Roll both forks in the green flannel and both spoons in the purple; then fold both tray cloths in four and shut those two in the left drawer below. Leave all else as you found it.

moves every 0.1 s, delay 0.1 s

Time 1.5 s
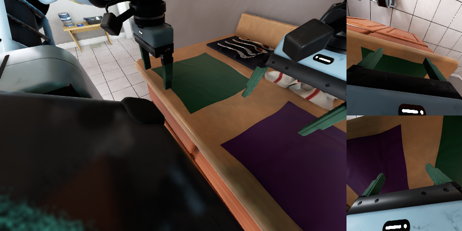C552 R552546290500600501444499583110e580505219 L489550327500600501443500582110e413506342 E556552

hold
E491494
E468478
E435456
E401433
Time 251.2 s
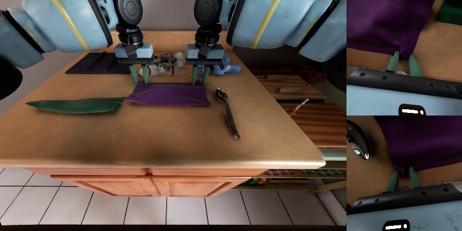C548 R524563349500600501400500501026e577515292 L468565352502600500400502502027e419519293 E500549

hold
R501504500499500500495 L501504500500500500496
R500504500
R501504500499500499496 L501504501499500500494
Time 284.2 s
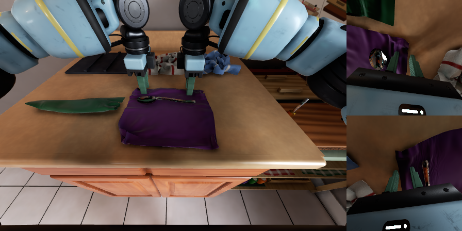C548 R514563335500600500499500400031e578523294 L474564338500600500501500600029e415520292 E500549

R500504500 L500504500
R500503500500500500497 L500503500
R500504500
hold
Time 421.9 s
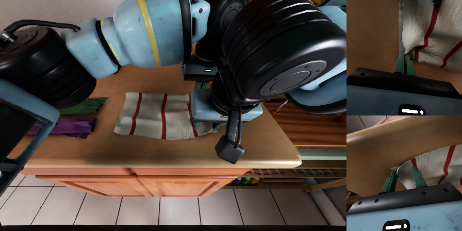C548 R522562297497595531400497499042e600519286 L521564328501600509400501500003e451522294 E500549

R500503502500500500490
R500504501499500500490
R500504501499500500490
hold
R500504501499500500508
hold
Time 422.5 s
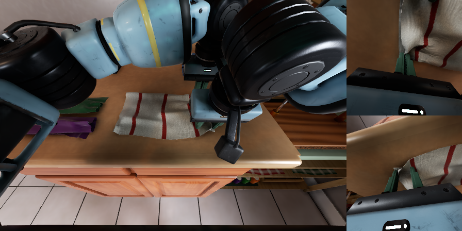C548 R522562297498595531400498499032e600519286 L521564329501600509400501500003e451522294 E500549

hold
hold
hold
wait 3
R500504501499500500492
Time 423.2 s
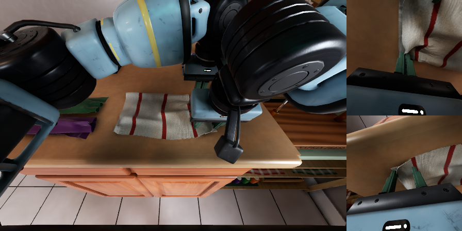C548 R522562297498595531400498500041e600519286 L521564329501600509400501500003e451522294 E500549

R499504501
R498504501499499500494
R497504501
R497504501499500500494
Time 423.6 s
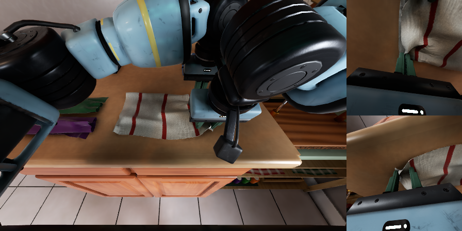C548 R521562297498595531400498499028e599519286 L520564329501600508400501500003e451522294 E500549

R497504501
R498504500
hold
hold
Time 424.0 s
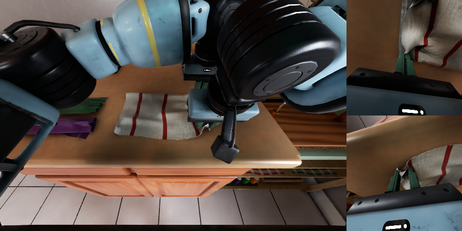C548 R520562297498595531400498499022e598519287 L520564328501600508400501500003e451522294 E500549

hold
R499504501499500500492
R498503500
R498503500499500500490
R499503501499500499495
R499504501499500500493
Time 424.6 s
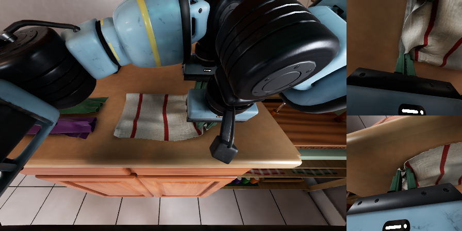C548 R520562297498595531400498500010e598519287 L521564328501600508400501500003e451522294 E500549

R500503501499500500495
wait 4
R500504500
hold
hold
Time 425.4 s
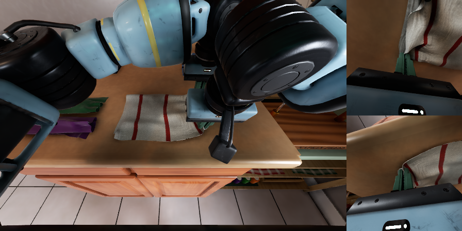C548 R520562297497595531400497500003e598519287 L521564328501600508400501500003e451522294 E500549

R500503500
hold
hold
R500504501
hold
R500503500
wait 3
R500504501
hold
R500503500
hold
hold
R500504501
hold
R500503500
hold
hold
R500504501
hold
R500503500
hold
hold
R500504501
hold
R500503500
hold
hold
R500504501
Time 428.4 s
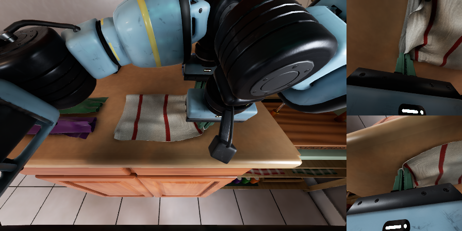C548 R520562297498595531400497500003e598519287 L521564328501600508400501500003e451522294 E500549

hold
R500503500
hold
hold
R500504501
hold
R500503500
hold
hold
R500504501
hold
R500503500
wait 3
R500502500499499499500 L499503501
R501500500 L499501501
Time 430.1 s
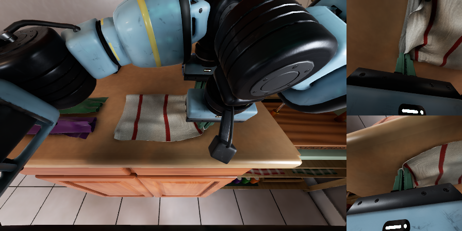C548 R520562297498595531400498499003e597519287 L520564328501600508400501500003e451522294 E500549

R500497500499500499500 L499498500501499500500
R500494500499500498500 L498495500501499499500
R499492500 L498493499501500498495
R498491500500500498500 L498493499
